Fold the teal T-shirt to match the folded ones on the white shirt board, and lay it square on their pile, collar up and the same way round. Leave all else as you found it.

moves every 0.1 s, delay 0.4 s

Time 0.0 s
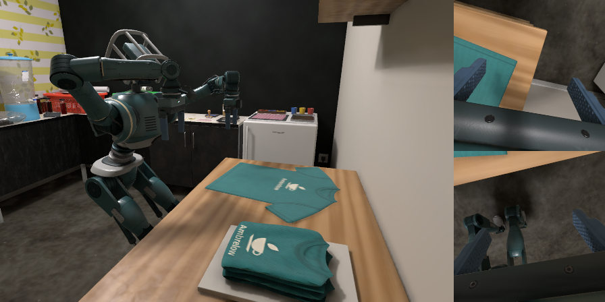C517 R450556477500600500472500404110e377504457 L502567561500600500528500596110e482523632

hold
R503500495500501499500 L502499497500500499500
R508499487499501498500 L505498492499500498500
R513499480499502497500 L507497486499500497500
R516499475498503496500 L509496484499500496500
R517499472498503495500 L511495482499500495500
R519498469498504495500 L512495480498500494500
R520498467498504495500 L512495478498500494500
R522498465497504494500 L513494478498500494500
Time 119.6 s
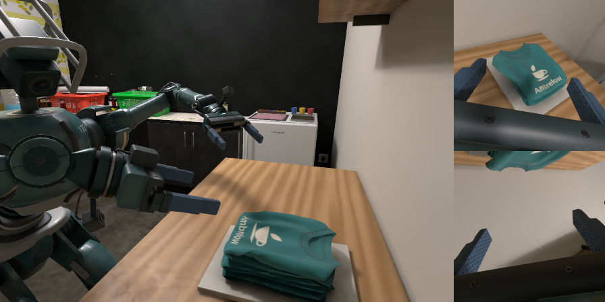C517 R484547349586536537460500592110e374538289 L505549420551536422416500446109e440526528

hold
hold
hold
hold
hold
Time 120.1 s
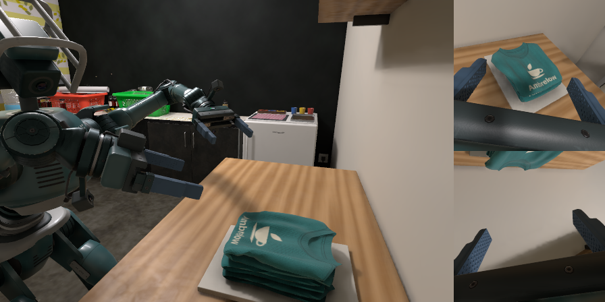C517 R480544352587537533464500593110e374537289 L501546419553537424418500443109e438525529

hold
hold
hold
hold
hold
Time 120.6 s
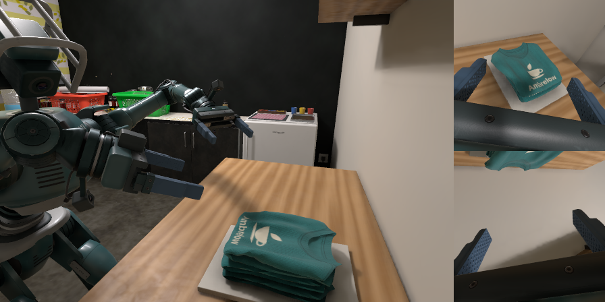C517 R480544352587537534464500593110e374537289 L501546419553537424418500443109e439525529

hold
hold
hold
hold
hold
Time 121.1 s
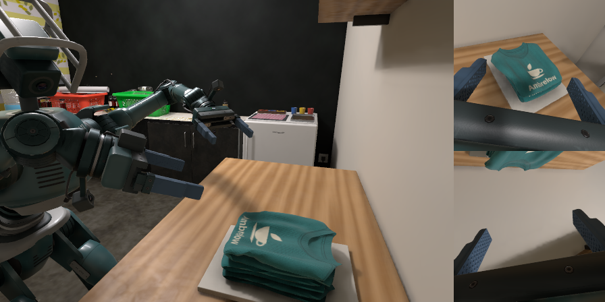C517 R480544352587537534464500593110e374537289 L501546419553537424418500443109e439525529

done
